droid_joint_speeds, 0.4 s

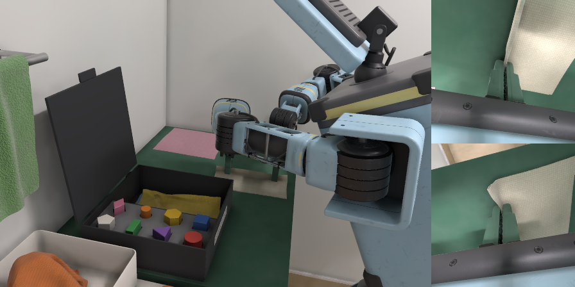R joints 117 45 -109 130 -103 75 -112, 370 -174 21, 0 0 -100, -31 95 0, 2. L joints 111 -14 -99 52 89 -80 86, 525 -123 21, 0 1 -100, -32 95 0, 2. Torso joints 395. Base. Camera -6 925 629, 45 -80 -40, -86 -51 6

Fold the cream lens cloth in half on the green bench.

[0.00, 0.02, 0.00, 0.00, 0.00, 0.00, -0.02, 0.83, -0.01, -0.02, 0.00, -0.04, 0.00, 0.00, -0.03, 0.84, 0.000, 0.000, 0.000, 0.000]
